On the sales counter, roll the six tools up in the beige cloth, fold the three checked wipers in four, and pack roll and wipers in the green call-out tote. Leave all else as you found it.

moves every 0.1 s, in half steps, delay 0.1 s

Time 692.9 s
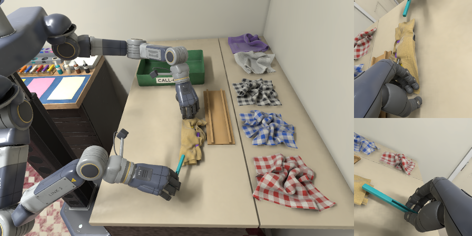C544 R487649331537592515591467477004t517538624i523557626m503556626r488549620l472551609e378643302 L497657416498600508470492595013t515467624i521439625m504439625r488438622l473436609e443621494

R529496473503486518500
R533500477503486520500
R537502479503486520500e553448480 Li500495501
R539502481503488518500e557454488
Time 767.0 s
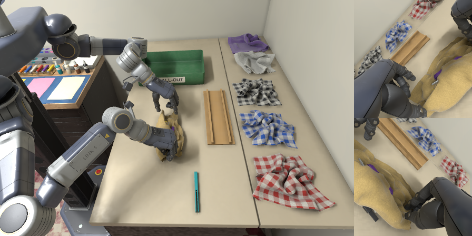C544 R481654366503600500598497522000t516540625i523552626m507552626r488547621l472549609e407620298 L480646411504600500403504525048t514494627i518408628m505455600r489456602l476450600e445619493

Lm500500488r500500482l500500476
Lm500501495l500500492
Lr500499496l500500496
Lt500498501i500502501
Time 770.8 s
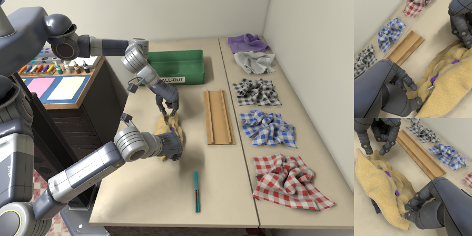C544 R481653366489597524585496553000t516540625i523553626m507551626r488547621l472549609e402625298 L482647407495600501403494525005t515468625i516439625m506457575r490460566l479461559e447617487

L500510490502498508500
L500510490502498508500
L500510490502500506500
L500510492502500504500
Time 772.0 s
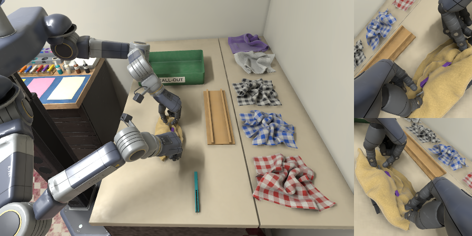C544 R481653366489597524585496553000t516540625i523553626m507551626r488547621l472549609e402625298 L482653401487599503404486523005t515467625i516439625m506457575r490460566l479461559e448619481

L498502500
hold
L498500502500500502500
hold
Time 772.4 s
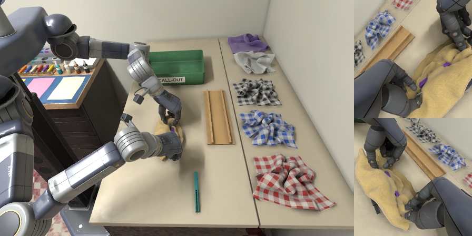C544 R481653366489597524585496553000t516540625i523553626m507551626r488547621l472549609e402625298 L482653401487599503404486523005t515468625i516439625m506457575r490460566l479461559e448619481

hold
hold
hold
hold
hold
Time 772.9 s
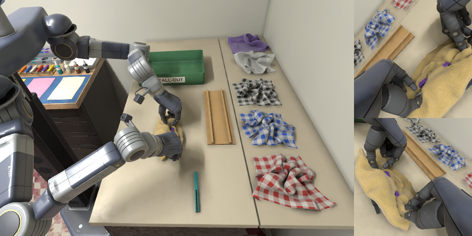C544 R481653366489597524585496553000t516540625i523553626m507551626r488547621l472549609e402625298 L482653401486599504404485523005t515468625i516439625m506457575r490460566l479461559e448619480

hold
hold
hold
hold
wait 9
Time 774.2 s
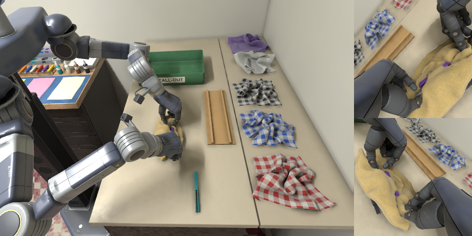C544 R481653366489597524585496553000t516540625i523553626m507551626r488547621l472549609e402625298 L482653401486599504404485523005t515468625i516439625m506457575r490460566l479461559e448619480

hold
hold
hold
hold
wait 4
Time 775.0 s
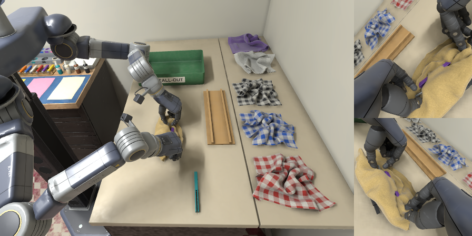C544 R481653366489597524585496553000t516540625i523553626m507551626r488547621l472549609e402625298 L482653401486599504404485523005t515468625i516439625m506457575r490460566l479461559e448619480

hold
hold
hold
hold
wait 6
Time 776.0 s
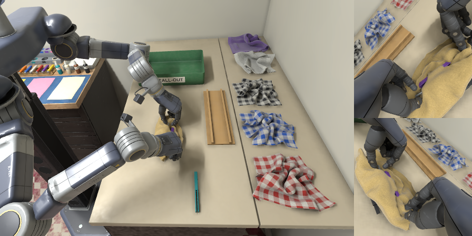C544 R481653366489597524585496553000t516540625i523553626m507551626r488547621l472549609e402625298 L482653401486599504404485523005t515468625i516439625m506457575r490460566l479461559e448619480

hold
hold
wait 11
Lt500497500i500502500
Lt500494500i500505500
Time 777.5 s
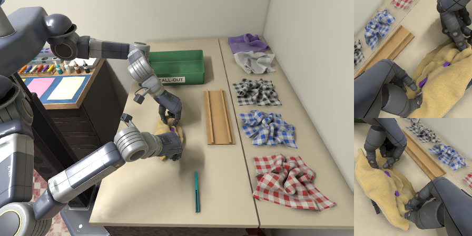C544 R481653366489597524585496553000t516540625i523553626m507551626r488547621l472549609e402625298 L482653401486599504404485523005t515467625i516439625m506457575r490460566l479461559e448619480

hold
Lt500494500i500505500
Lt501495500i501505500
Lt500496500
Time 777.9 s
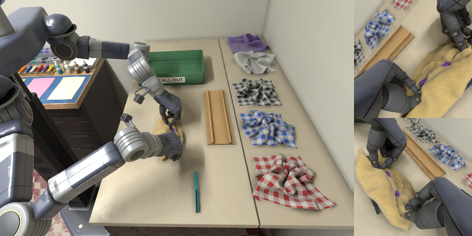C544 R481653366489597524585496553000t516540625i523553626m507551626r488547621l472549609e402625298 L482653401486599504404485523000t515462625i516444626m506457575r490460566l479461559e448619480

Lt501486495i502514495m500500499r500500499l500500499
Lt503471487i505528487m500500497r500500497l500500498
Lt506460477i509538476l500500497
L496498502t505464480i507534479m500500497r500500497
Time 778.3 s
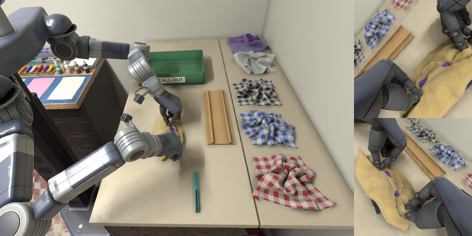C544 R481653366489597524585496553000t516540625i523553626m507551626r488547621l472549609e402625298 L482653401486599504404485523000t513456623i517450625m506457572r490460564l479461557e448619480

Li507533479m500500497r500500497l501500498
Lt509467481i507532479m500500497r500500497l501499498
L498500500t511476486i504516488m500500497r500500497l501499498
Lm500500497r500500497l500500498
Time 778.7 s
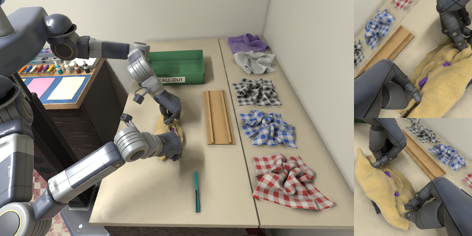C544 R481653366489597524585496553000t516540625i523553626m507551626r488547621l472549609e402625298 L482653401486599504404485523000t509445618i520466617m506455570r491460561l479460555e448619480

Lt510478487i503514490m500500497l500500498
L496498502m500500497r500499497l500500498
Lm500500497l500499498
Lm500500497r499499498
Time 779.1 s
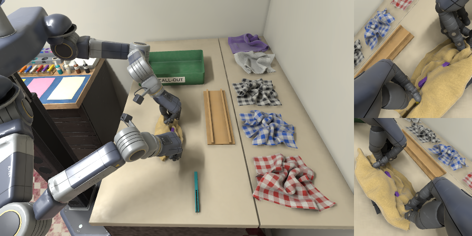C544 R481653366489597524585496553000t516540625i523553626m507551626r488547621l472549609e402625298 L482653401486599504404485523000t509444618i520465618m506453569r491460558l479460553e448619480

Lm500500497r499499499
L498500500r499499499l500499499
Lt510480488r500498499
hold
hold
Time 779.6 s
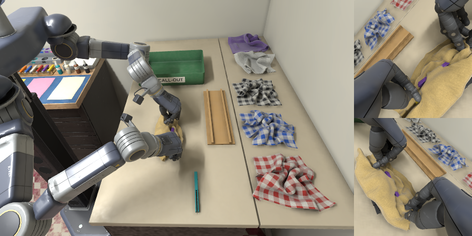C544 R481653366489597524585496553000t516540625i523553626m507551626r488547621l472549609e402625298 L482653400486599504404485523000t509443617i520465618m506452567r490457556l478458551e448619480

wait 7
Lt510483490i503512491m500501499r500500501l500500501
Lt508498499i500498500m500501501r500502503l501502502
Lt506516506i497481507m500502504r500502505l500501504
Lt504523507i496475508m500504507r500502508l500502505
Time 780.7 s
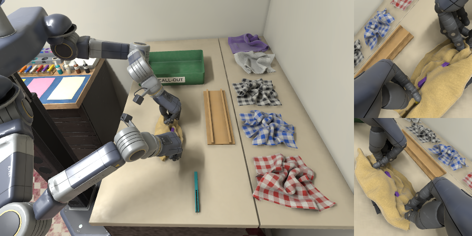C544 R481653366489597524585496553000t516540625i523553626m507551626r488547621l472549609e402625298 L482653400486599504404485523000t509445618i520464618m506453567r490458558l479459552e448619480

Lt505520506r500501507l500501504
Lt506517505
Lt507510503l500500502
Lr500500501
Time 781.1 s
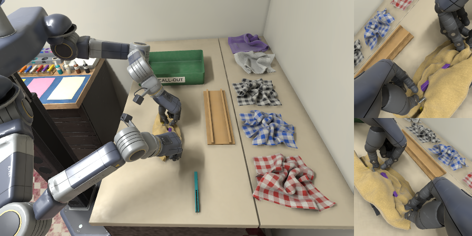C544 R481653366489597524585496553000t516540625i523553626m507551626r488547621l472549609e402625298 L482653400486599504404485523001t513465624i516441625m506456574r490460565l478461557e448619480

Ll500500502
hold
hold
hold
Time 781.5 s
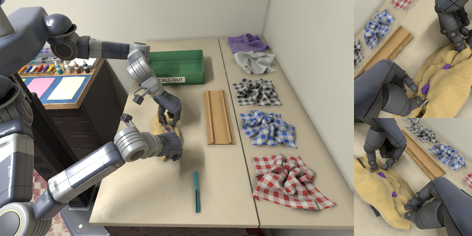C544 R481653366489597524585496553000t516540625i523553626m507551626r488547621l472549609e402625298 L482653400486599504404485523003t515466625i516440625m506456574r490460566l478461559e448619480

Ll501500501
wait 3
L496498502
L496498500498498498500
L496498498
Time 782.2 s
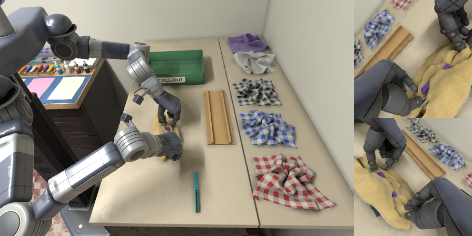C544 R481653366489597524585496553000t516540625i523553626m507551626r488547621l472549609e402625298 L481653400486599503404486523004t515467625i516440625m506456574r490460566l479461560e448619480

L496500496500498498500e502494498
L496500496500496498500
L496498494500496496500
L496498494498496496500
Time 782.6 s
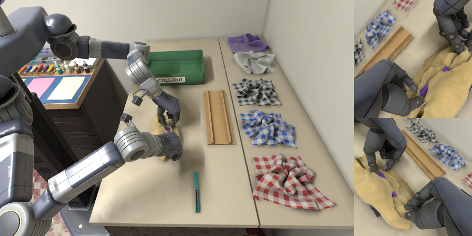C544 R481653366489597524585496553000t516540625i523553626m507551626r488547621l472549609e402625298 L481653399488599503403488520004t515467625i516440625m506456574r490460566l479461560e449618479

L496498494
L496500494500498498500
L496500496500496498500
L496502496
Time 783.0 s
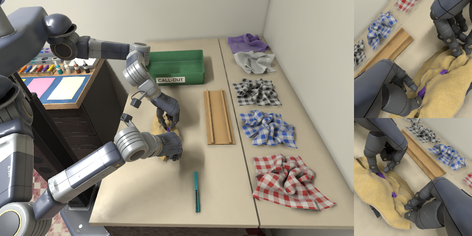C544 R481653366489597524585496553000t516540625i523553626m507551626r488547621l472549609e402625298 L481653397490599502402489519004t515467625i516440625m506456574r490460566l479461560e449618478

L496502496
L498502498
L500504498
L500504500
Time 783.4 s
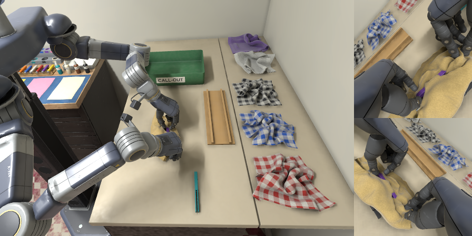C544 R481653366489597524585496553000t516540625i523553626m507551626r488547621l472549609e402625298 L481654396490599502402490518004t515467625i516440625m506456574r490460566l479461560e449619477

L498504500
L498504502
L498504502
L500502502
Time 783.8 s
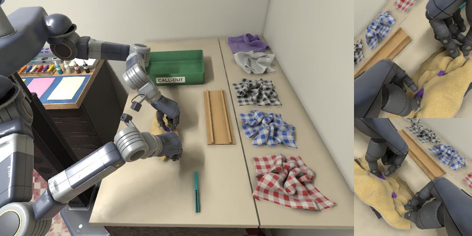C544 R481653366489597524585496553000t516540625i523553626m507551626r488547621l472549609e402625298 L481655396490599502402490518004t515467625i516440625m506456574r490460566l479461560e449619476

L500502500
L498502500
hold
hold
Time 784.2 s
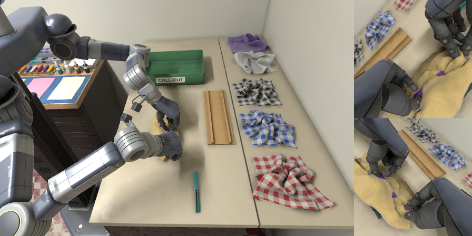C544 R481653366489597524585496553000t516540625i523553626m507551626r488547621l472549609e402625298 L481656396490599502402490518004t515467625i516440625m506456574r490460566l479461560e449620476

hold
hold
hold
hold
L498500502500500498500
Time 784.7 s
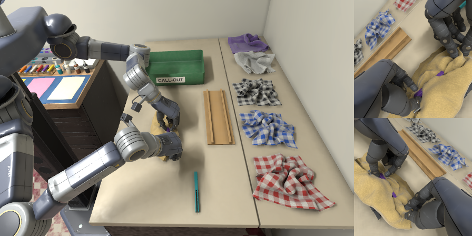C544 R481653366489597524585496553000t516540625i523553626m507551626r488547621l472549609e402625298 L481656396490599502402490518003t515467625i516440625m506456574r490460566l479461560e449620476

L498502502
L496502502498500496500
L496502502498500494500t501500499
L496504502498500494500
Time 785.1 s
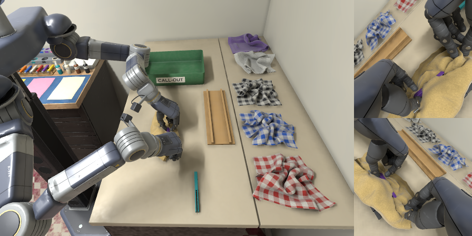C544 R481653366489597524585496553000t516540625i523553626m507551626r488547621l472549609e402625298 L481656396491600501402491518003t515466624i516440625m506456574r490460566l479461560e449620476

L496506502498500494500t501501500
L496506502498500494500
L496506502500500494500
L496506502500500494500t500504502
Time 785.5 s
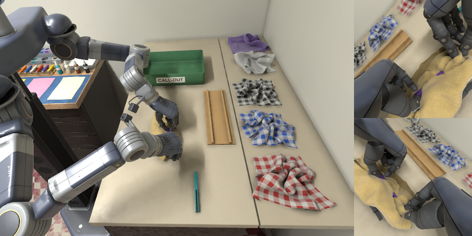C544 R481653366489597524585496553000t516540625i523553626m507551626r488547621l472549609e402625298 L481656396496600500402496518000t515463623i516440626m506456574r490460566l479461560e448621477

L496504502498500494500t500504501
L496502504498500496500t500503501
L498502504500500496500
L498500502
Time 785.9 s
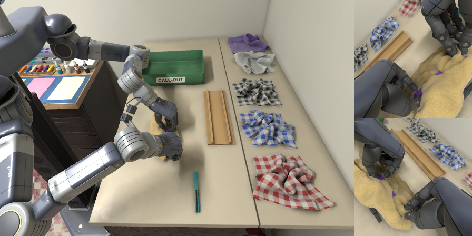C544 R481653366489597524585496553000t516540625i523553626m507551626r488547621l472549609e402625298 L481657396500600500402500518004t515467624i516440626m506456574r490460566l479461560e448622478

hold
hold
L498500502
Lt499501500
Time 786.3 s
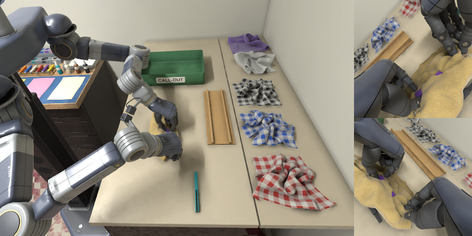C544 R481653366489597524585496553000t516540625i523553626m507551626r488547621l472549609e402625298 L481657396501600500402501518005t516468625i516440626m506456574r490460566l479461560e448622478

hold
hold
Lt499500500
hold
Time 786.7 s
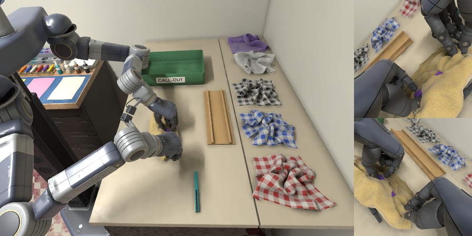C544 R481653366489597524585496553000t516540625i523553626m507551626r488547621l472549609e402625298 L481657396501600500402501518005t515468624i516440626m506456574r490460566l479461560e448622478

hold
hold
L498502502
hold
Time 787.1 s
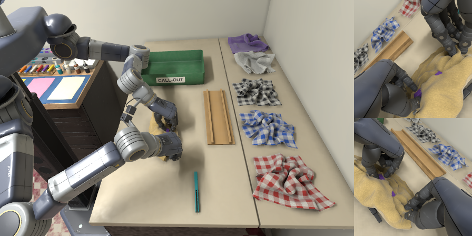C544 R481653366489597524585496553000t516540625i523553626m507551626r488547621l472549609e402625298 L481657396501600500402501518004t515467624i516440626m506456574r490460566l479461560e448622478

hold
hold
hold
Lt501500500
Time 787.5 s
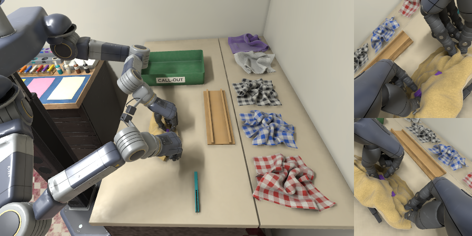C544 R481653366489597524585496553000t516540625i523553626m507551626r488547621l472549609e402625298 L481657396501600500402501518004t515467624i516440626m506456574r490460566l479461560e448622478

hold
hold
Li500502500
Li500505500
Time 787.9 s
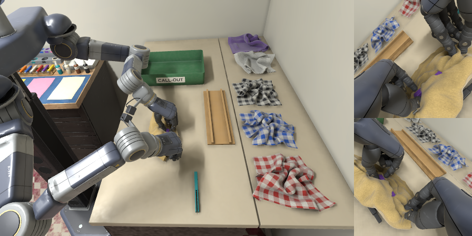C544 R481653366489597524585496553000t516540625i523553626m507551626r488547621l472549609e402625298 L481657396500600500402500518004t515467624i516440626m506456574r490460566l479461560e448622478

hold
L498500502i501506500
Li501507499
Lt500499500i501506499
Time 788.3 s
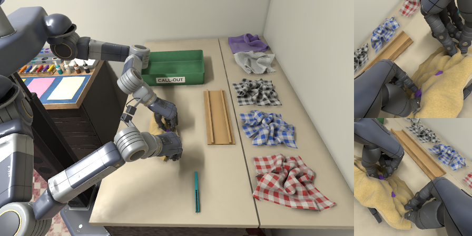C544 R481653366489597524585496553000t516540625i523553626m507551626r488547621l472549609e402625298 L481657396500600500402500518003t515467624i516443626m506456574r490460566l479461560e448622478

L498498502t500491498i501510497m500500499r500500499l500500499
Lt501484496i503515494m500500497r500500497l500500497
L498500502t502480494i504520492
Lm500500497r500500497
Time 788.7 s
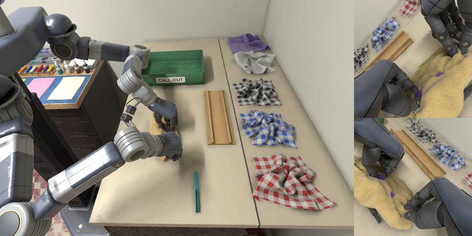C544 R481653366489597524585496553000t516540625i523553626m507551626r488547621l472549609e402625298 L481657396500600500402500518001t515467625i516445626m506456573r490460565l479461559e448622478

Lm500500497r500500497l501500498
Lt502481493m500500497r500500497l501499498
Lt501481493m500500497r500500497l501499498
Lm500500497r500500497l500500498
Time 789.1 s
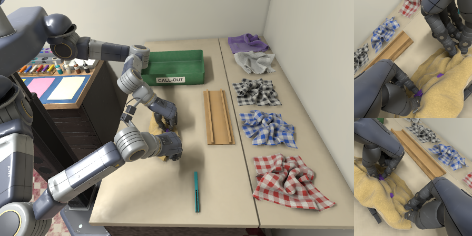C544 R481653366489597524585496553000t516540625i523553626m507551626r488547621l472549609e402625298 L481657396501600500402501518000t516466625i516446626m506456569r490460561l479460556e448622478

hold
Lm500500497r500499497l500500498
hold
hold
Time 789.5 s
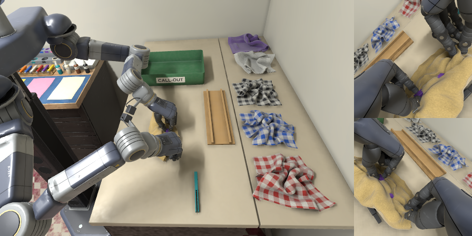C544 R481653366489597524585496553000t516540625i523553626m507551626r488547621l472549609e402625298 L481657396501600500402501518000t515466624i516446626m506456566r491460559l479460553e448622478

Lm500499498r499499499l500499498
hold
hold
Lr500498499l500499499
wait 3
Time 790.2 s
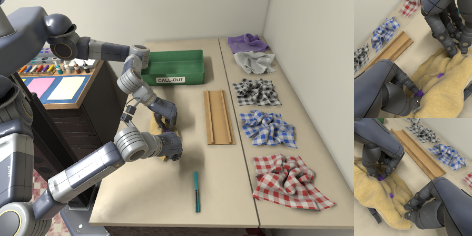C544 R481653366489597524585496553000t516540625i523553626m507551626r488547621l472549609e402625298 L481657396501600500402501518000t515466624i516446626m506455563r490457556l478458550e448622478

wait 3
L498498502
hold
Lt501483495i503518493
L498500504t501493498i501507497m500500501r500500501l500500501
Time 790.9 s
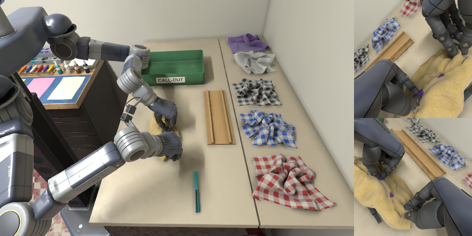C544 R481653366489597524585496553000t516540625i523553626m507551626r488547621l472549609e402625298 L481656396501600500402501518000t515460623i517452624m506455563r490457556l478458550e448621478

L498500504t501497500i501503499m500501503r500501502l501501502
L498496506m500501504r500501503l501501503
L498492506r500501503l501501503
L500490506i500505498m500500503r500501503
